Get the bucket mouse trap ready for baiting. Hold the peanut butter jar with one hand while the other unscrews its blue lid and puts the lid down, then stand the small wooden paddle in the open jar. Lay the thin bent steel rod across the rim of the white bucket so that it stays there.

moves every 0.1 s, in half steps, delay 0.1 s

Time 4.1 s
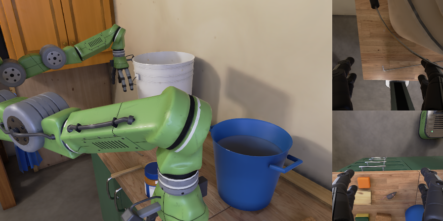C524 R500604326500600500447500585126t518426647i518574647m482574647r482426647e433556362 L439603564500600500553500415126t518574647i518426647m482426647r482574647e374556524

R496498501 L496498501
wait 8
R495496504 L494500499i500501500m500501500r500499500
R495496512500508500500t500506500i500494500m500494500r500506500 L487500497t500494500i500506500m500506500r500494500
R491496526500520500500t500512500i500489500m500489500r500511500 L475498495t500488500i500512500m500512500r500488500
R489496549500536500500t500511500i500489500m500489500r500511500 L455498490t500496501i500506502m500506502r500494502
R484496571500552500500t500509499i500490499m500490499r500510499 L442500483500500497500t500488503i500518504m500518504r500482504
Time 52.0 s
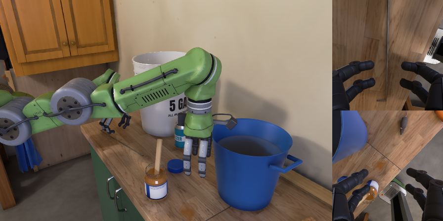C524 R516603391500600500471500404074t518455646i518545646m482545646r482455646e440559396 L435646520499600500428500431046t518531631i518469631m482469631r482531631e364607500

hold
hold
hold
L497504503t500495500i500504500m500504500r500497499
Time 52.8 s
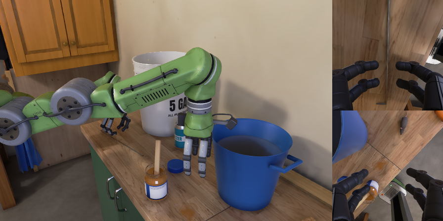C524 R516603391500600500471500404074t518455646i518545646m482545646r482455646e440559396 L435649521499600500428499431025t518520631i518478631m482479631r482523631e364608500

L496546501t500505500i500502500m500502500r500498500
L497542500t500499500i500503500m500504500r500496500
L498536501t500496501r500496501
L497526500t500499500i500501500m500501500r500499500
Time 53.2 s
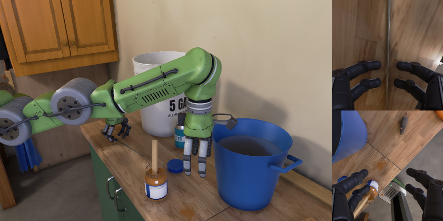C524 R516603391500600500471500404074t518455646i518545646m482545646r482455646e440559396 L435659521499600500428499431023t518521631i518482630m482482630r482519630e362612499

L496518501t500498499i500503499m500503499r500497499
L496510501t500498500i500501500m500501500r500499500
L496506501t500499499i500502499m500502499r500498499
Lt500498499i500503499m500503499r500497499
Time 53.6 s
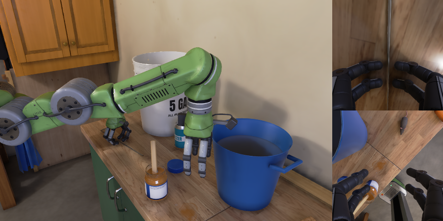C524 R516603391500600500471500404074t518455646i518545646m482545646r482455646e440559396 L435662521500600500428500431018t518518630i518484630m482484630r482516630e362613499

L496502501500498500500
Lt500499500
hold
L497500500i500499501m500499501r500501501
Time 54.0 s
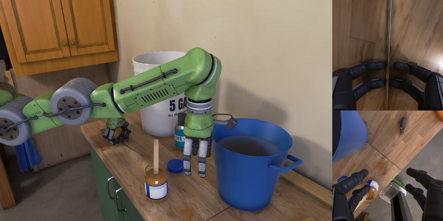C524 R516603391500600500471500404074t518455646i518545646m482545646r482455646e440559396 L435663521500600500429500430014t518517629i518486629m482486629r482514629e362613499

Lt500500501
Li500498501m500498501
Lr500502501
hold
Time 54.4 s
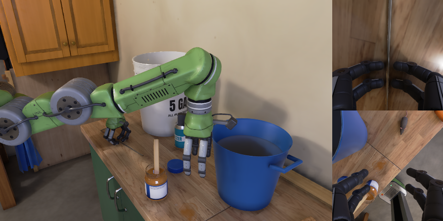C524 R516603391500600500471500404074t518455646i518545646m482545646r482455646e440559396 L435663521500600500429500430015t518516629i518486629m482486629r482514629e362613499

Li500502500m500502500r500499500
Lt500497500i500505499m500505499r500495499
hold
Li500504499m500504499r500496499
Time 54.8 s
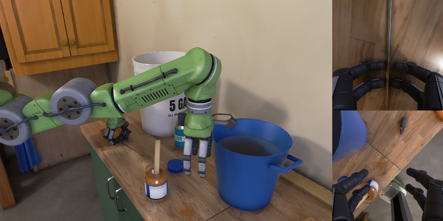C524 R516603391500600500471500404074t518455646i518545646m482545646r482455646e440559396 L435663521500600500429500430010t518515629i518488629m482488629r482512629e362613499

Lt500498499i500503499m500503499r500497499
Lt500498500i500503500
L497498500t500498500m500502500r500497500
Lt500498500i500502500m500502500
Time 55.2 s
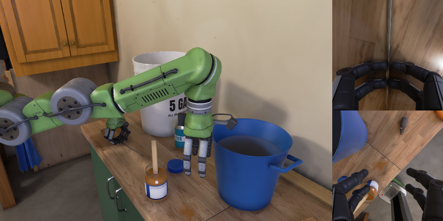C524 R516603391500600500471500404074t518455646i518545646m482545646r482455646e440559396 L435663521500600500429500430004t518512628i518492628m482491628r482509628e362613499

Lt500498500i500502500m500503500r500497500
Lt500498500i500503499r500497499
hold
hold
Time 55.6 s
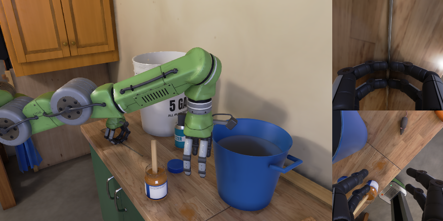C524 R516603391500600500471500404074t518455646i518545646m482545646r482455646e440559396 L435663521500600500429500430001t518510629i518493629m482492629r482508629e362613499

hold
hold
hold
hold
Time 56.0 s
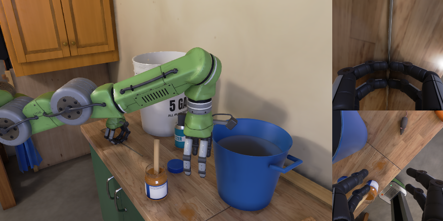C524 R516603391500600500471500404074t518455646i518545646m482545646r482455646e440559396 L435663521499600500429500430001t518509629i518493629m482492629r482508629e362613499

hold
hold
hold
hold
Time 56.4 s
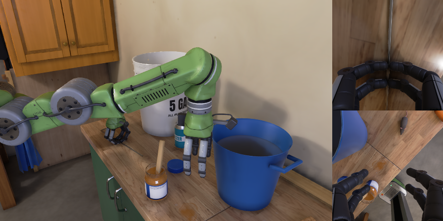C524 R516603391500600500471500404074t518455646i518545646m482545646r482455646e440559396 L435663521499600500429500430001t518509629i518493629m482492629r482508629e362613499

hold
hold
hold
hold
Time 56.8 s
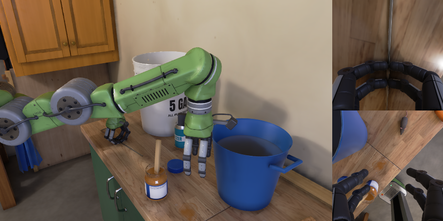C524 R516603391500600500471500404074t518455646i518545646m482545646r482455646e440559396 L435663521499600500429500430001t518509629i518493629m482492629r482508629e362613499

hold
hold
hold
hold
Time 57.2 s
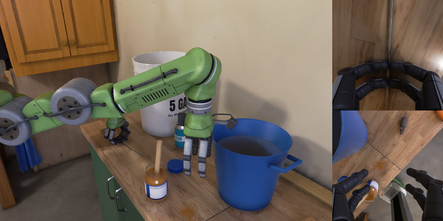C524 R516603391500600500471500404074t518455646i518545646m482545646r482455646e440559396 L435663521499600500429500430001t518509629i518493629m482492629r482508629e362613499

hold
hold
hold
hold
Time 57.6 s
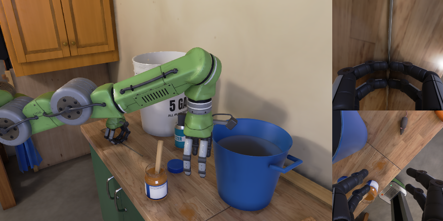C524 R516603391500600500471500404074t518455646i518545646m482545646r482455646e440559396 L435663521499600500429500430001t518509629i518493629m482492629r482508629e362613499

hold
hold
hold
hold
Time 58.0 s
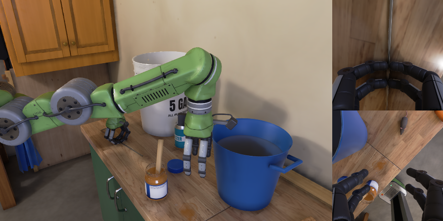C524 R516603391500600500471500404074t518455646i518545646m482545646r482455646e440559396 L435663521499600500429500430001t518509629i518493629m482492629r482508629e362613499

hold
hold
hold
hold
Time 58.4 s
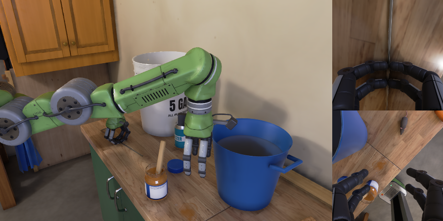C524 R516603391500600500471500404074t518455646i518545646m482545646r482455646e440559396 L435663521499600500429500430001t518509629i518493629m482492629r482508629e362613499

hold
hold
hold
hold
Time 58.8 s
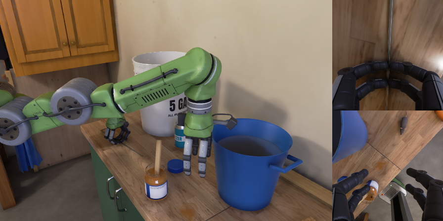C524 R516603391500600500471500404074t518455646i518545646m482545646r482455646e440559396 L435663521499600500429500430001t518509629i518493629m482492629r482508629e362613499

hold
hold
hold
hold
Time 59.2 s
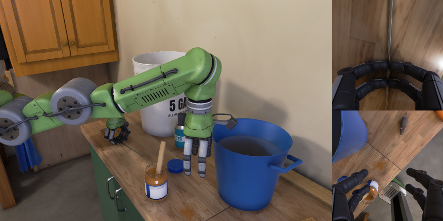C524 R516603391500600500471500404074t518455646i518545646m482545646r482455646e440559396 L435663521499600500429500430001t518509629i518493629m482492629r482508629e362613499

hold
hold
hold
hold
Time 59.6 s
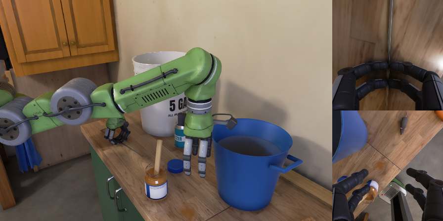C524 R516603391500600500471500404074t518455646i518545646m482545646r482455646e440559396 L435663521499600500429500430001t518509629i518493629m482492629r482508629e362613499

hold
hold
hold
hold
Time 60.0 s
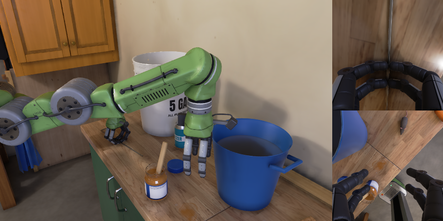C524 R516603391500600500471500404074t518455646i518545646m482545646r482455646e440559396 L435663521499600500429500430001t518509629i518493629m482492629r482508629e362613499

hold
hold
hold
hold
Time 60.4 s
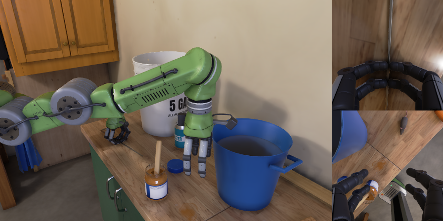C524 R516603391500600500471500404074t518455646i518545646m482545646r482455646e440559396 L435663521499600500429500430001t518509629i518493629m482492629r482508629e362613499

hold
hold
hold
hold
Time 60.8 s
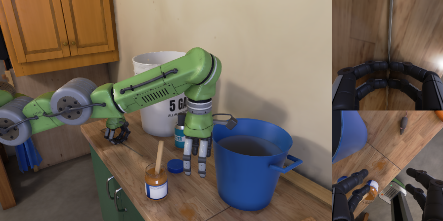C524 R516603391500600500471500404074t518455646i518545646m482545646r482455646e440559396 L435663521499600500429500430001t518509629i518493629m482492629r482508629e362613499

hold
hold
hold
hold
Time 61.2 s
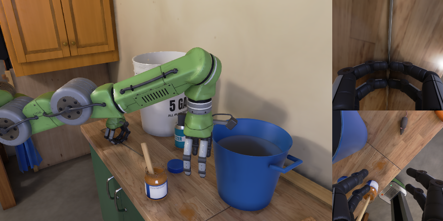C524 R516603391500600500471500404074t518455646i518545646m482545646r482455646e440559396 L435663521499600500429500430001t518509629i518493629m482492629r482508629e362613499

hold
hold
hold
hold
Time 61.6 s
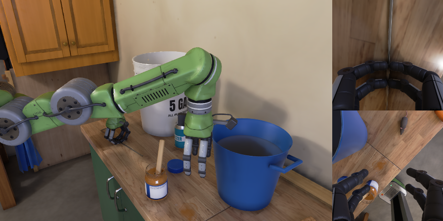C524 R516603391500600500471500404074t518455646i518545646m482545646r482455646e440559396 L435663521499600500429500430001t518509629i518493629m482492629r482508629e362613499

hold
hold
hold
hold
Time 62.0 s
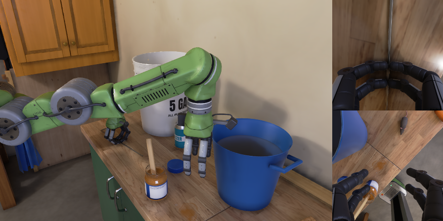C524 R516603391500600500471500404074t518455646i518545646m482545646r482455646e440559396 L435663521499600500429500430001t518509629i518493629m482492629r482508629e362613499

hold
hold
hold
hold
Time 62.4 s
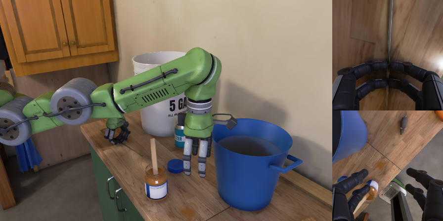C524 R516603391500600500471500404074t518455646i518545646m482545646r482455646e440559396 L435663521499600500429500430001t518509629i518493629m482492629r482508629e362613499

hold
hold
hold
hold
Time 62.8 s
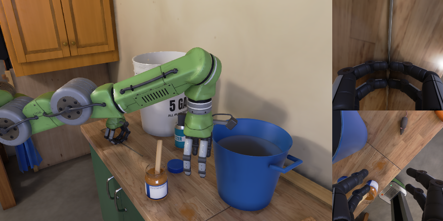C524 R516603391500600500471500404074t518455646i518545646m482545646r482455646e440559396 L435663521499600500429500430001t518509629i518493629m482492629r482508629e362613499

hold
hold
hold
hold
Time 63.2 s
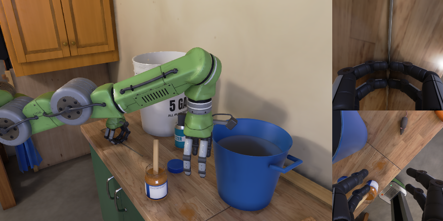C524 R516603391500600500471500404074t518455646i518545646m482545646r482455646e440559396 L435663521499600500429500430001t518509629i518493629m482492629r482508629e362613499

hold
hold
hold
hold
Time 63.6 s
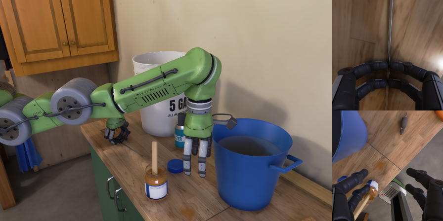C524 R516603391500600500471500404074t518455646i518545646m482545646r482455646e440559396 L435663521499600500429500430001t518509629i518493629m482492629r482508629e362613499

hold
hold
hold
hold
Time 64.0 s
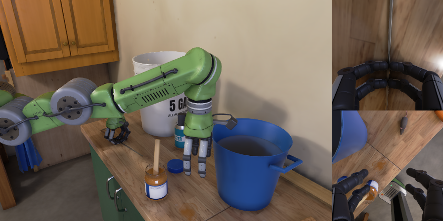C524 R516603391500600500471500404074t518455646i518545646m482545646r482455646e440559396 L435663521499600500429500430001t518509629i518493629m482492629r482508629e362613499

hold
hold
hold
hold
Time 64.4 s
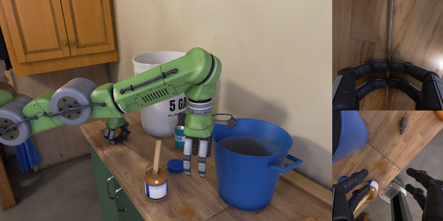C524 R516603391500600500471500404074t518455646i518545646m482545646r482455646e440559396 L435663521499600500429500430001t518509629i518493629m482492629r482508629e362613499

hold
hold
hold
hold
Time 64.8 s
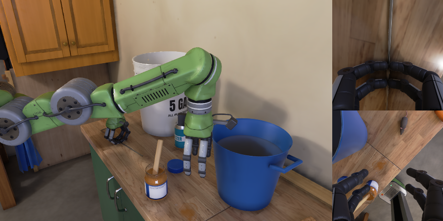C524 R516603391500600500471500404074t518455646i518545646m482545646r482455646e440559396 L435663521499600500429500430001t518509629i518493629m482492629r482508629e362613499

hold
hold
hold
hold
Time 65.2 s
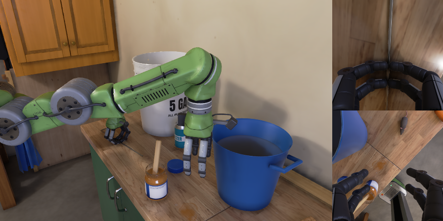C524 R516603391500600500471500404074t518455646i518545646m482545646r482455646e440559396 L435663521499600500429500430001t518509629i518493629m482492629r482508629e362613499

hold
hold
hold
hold
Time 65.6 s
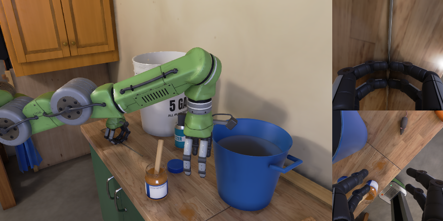C524 R516603391500600500471500404074t518455646i518545646m482545646r482455646e440559396 L435663521499600500429500430001t518509629i518493629m482492629r482508629e362613499

hold
hold
hold
hold
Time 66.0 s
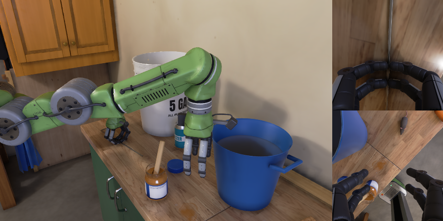C524 R516603391500600500471500404074t518455646i518545646m482545646r482455646e440559396 L435663521499600500429500430001t518509629i518493629m482492629r482508629e362613499

hold
hold
hold
hold
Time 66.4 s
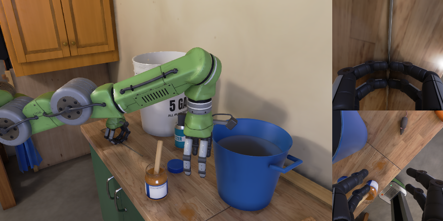C524 R516603391500600500471500404074t518455646i518545646m482545646r482455646e440559396 L435663521499600500429500430001t518509629i518493629m482492629r482508629e362613499

hold
hold
hold
hold
